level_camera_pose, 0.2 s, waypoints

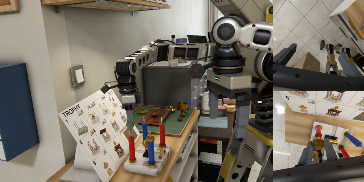R -46 345 859, 0 100 0, -6 0 100, 29. L 196 230 542, 0 100 0, -18 0 98, 110. Base. Camera 535, -2 25 97, 100 6 0
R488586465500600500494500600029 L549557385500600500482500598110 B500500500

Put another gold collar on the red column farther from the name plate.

R488591465500600500493500600023 L549557386
